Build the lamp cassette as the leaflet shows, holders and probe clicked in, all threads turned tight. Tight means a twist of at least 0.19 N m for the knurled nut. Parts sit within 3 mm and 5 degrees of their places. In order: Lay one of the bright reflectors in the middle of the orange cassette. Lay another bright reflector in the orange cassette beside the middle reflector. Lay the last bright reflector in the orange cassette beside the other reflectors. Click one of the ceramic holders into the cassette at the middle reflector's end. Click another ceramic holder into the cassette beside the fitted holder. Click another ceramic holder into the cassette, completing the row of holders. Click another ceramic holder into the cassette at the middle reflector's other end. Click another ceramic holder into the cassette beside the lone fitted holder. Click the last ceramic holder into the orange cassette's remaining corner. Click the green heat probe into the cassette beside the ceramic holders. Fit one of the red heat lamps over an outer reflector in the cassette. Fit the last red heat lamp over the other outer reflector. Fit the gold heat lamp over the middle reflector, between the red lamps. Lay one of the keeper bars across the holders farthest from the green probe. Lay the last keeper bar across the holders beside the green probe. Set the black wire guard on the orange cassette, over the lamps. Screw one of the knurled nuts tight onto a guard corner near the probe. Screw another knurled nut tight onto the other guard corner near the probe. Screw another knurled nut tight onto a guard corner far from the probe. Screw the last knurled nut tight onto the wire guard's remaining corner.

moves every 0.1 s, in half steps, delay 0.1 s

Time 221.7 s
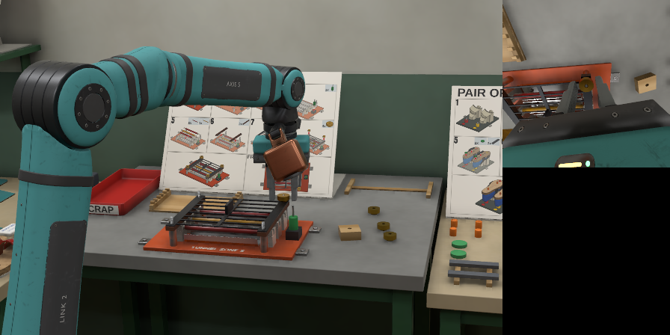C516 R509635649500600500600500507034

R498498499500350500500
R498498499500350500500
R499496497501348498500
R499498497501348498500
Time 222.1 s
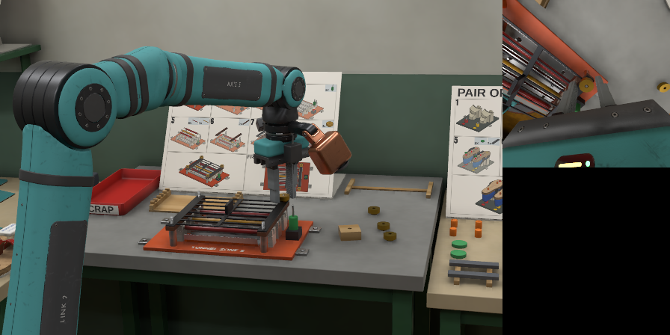C516 R509635649500600500563501578034

R499498497501348498500
R498498499500350500500
R500496500500350500500
R498496499500350500500
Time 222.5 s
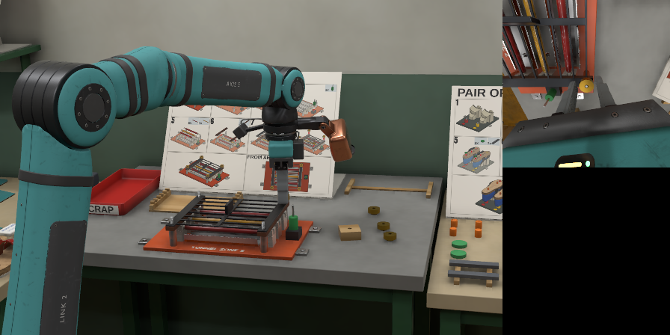C516 R509635649500600500495500600034

R499498497500348500500
R499498497500348500500
R499498497502348501500
R500498500502348501500
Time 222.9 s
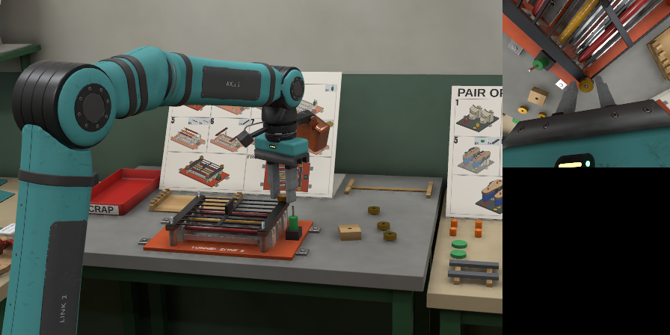C516 R509635649501600499416501555034

R498496499500348500500
R498496499500350500500
R498496499500350500500
R499498497499350502500
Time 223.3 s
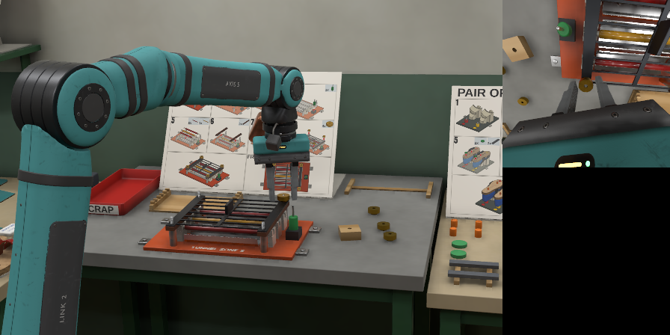C516 R509635649501600500401501485034

R501498498499348502500
R501498498499356502500
R498498499500394500500
R498498499
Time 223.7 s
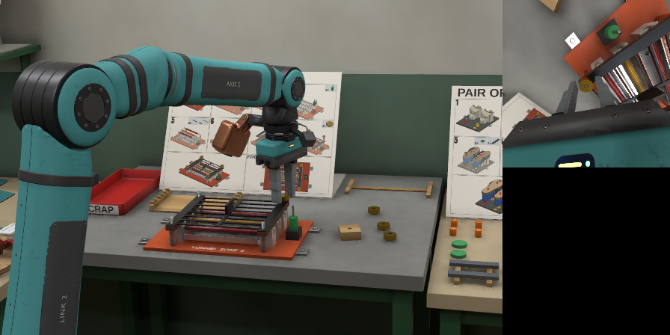C516 R509635649500600500443500418034

hold
hold
hold
hold
R499498497500500500466
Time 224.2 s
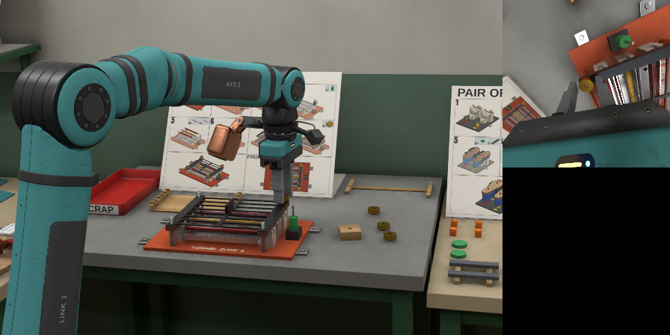C516 R509635649500600500457500410034

hold
hold
hold
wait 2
R499498497500544500500
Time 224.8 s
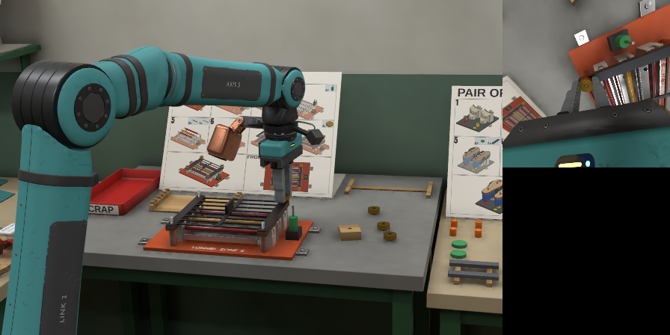C516 R509635649500600500457500410023

R499498497500590500500
R499498497500630500500
R499498497500644500500
R499496497500648500500
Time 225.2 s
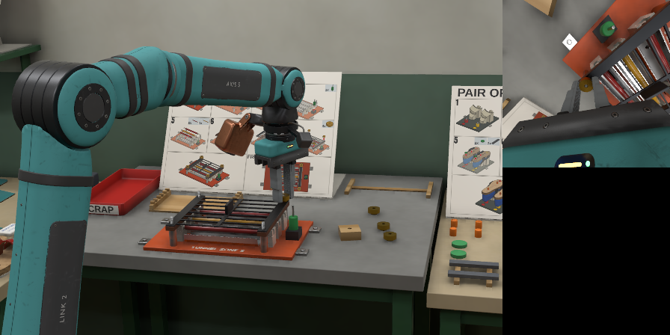C516 R509635649500600500416500446023

R499496497500648500500
R499496497500650500500
R499496497500650500500
R499496497500650500500
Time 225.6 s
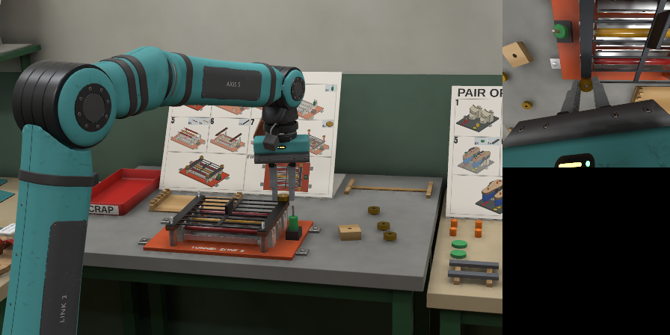C516 R509635649500600500401500514023

R499496497500650500500
R499496497500650500500
R499496497500650500500
R499496497500648500500
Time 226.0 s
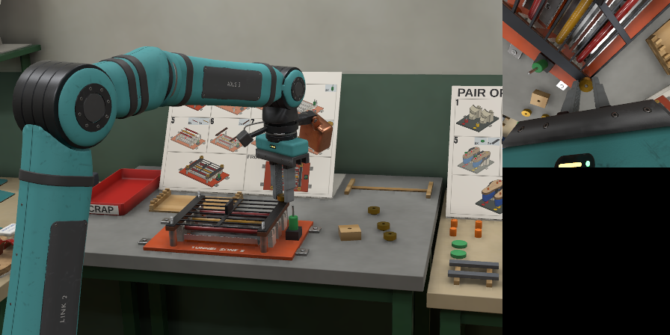C516 R509635649500600500442500582023

R498496499500648500500
R498496499500648500500
R498496499500648500500
R498496499501648498500
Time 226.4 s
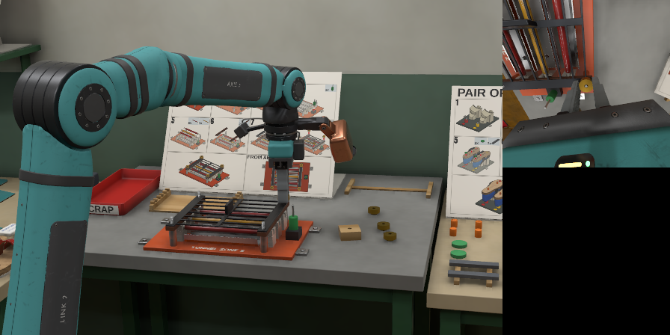C516 R509635649500600500520500598023

R498496499500642500500
R498496499500604500500
R498496499500562500500
hold
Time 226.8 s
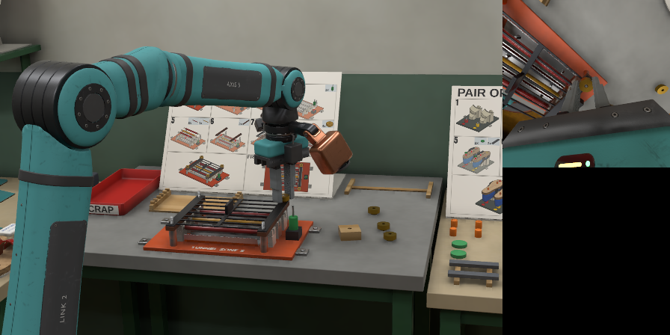C516 R509635649500600500578500563023

R499496497
hold
hold
R499496497500504500511
hold
